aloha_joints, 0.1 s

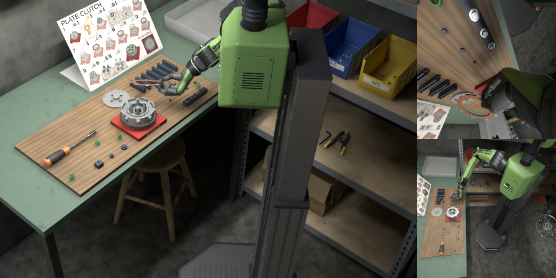R joints -48 59 99 4 -91, 338 -434 965, 98 -14 -16, -7 52 -85, 0, tips 14 39 124, 24 51 126, 5 52 125, -10 43 56. Torso joints 894. Base. Camera 166 1281 2317, -1 -73 -69, -100 -2 4
[-0.837, 1.038, 1.729, 0.077, -1.588, 0.00, 0.014, 0.039, 0.124, 0.024, 0.051, 0.126, 0.005, 0.052, 0.125, -0.010, 0.043, 0.056, 0.894, 0.000, 0.000, 0.000]

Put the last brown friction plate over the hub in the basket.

[-0.802, 0.932, 1.874, -0.175, -1.820, 0.00, 0.017, 0.059, 0.115, 0.021, 0.041, 0.122, 0.005, 0.043, 0.121, -0.010, 0.043, 0.056, 0.894, 0.000, 0.000, 0.000]
